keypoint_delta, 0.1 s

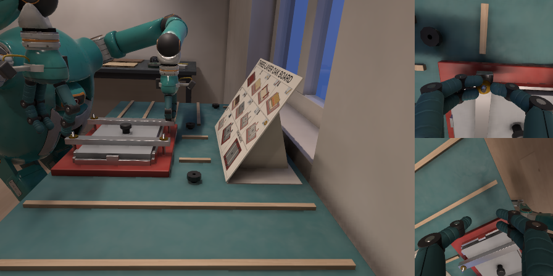R -295 194 531, 0 100 -1, -92 0 39, 40, tips 0 -29 145, 12 28 147, -12 28 147. L -113 288 897, 0 100 0, 4 0 -100, 13, tips 0 18 130, 12 -10 130, -12 -15 131. Base. Camera 1178, 1 36 93, 100 -4 0

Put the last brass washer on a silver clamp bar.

R500498500504501498496501502t500499500i500501500m500501500 L500503500500499493500499506t500503500i500496500m500496500 B500500500
